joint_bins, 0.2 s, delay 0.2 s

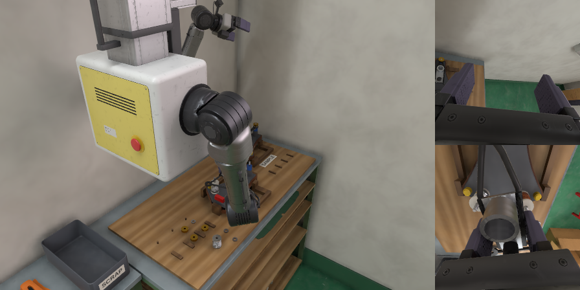R joints 13 1 -42 106 10 -114 30, 371 -6 205, 1 0 -100, 26 -97 0, 49. L joints 59 13 -17 109 34 -90 43, 624 128 691, 82 -42 -39, -20 -85 49, 94. Torso joints 634. Base. Camera -518 -653 972, 68 53 -51, 61 -79 -1

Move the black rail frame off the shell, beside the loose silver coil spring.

116 142 112 148 128 130 116 102 128 128 128 128 128 128 128 255 128 128 128 128
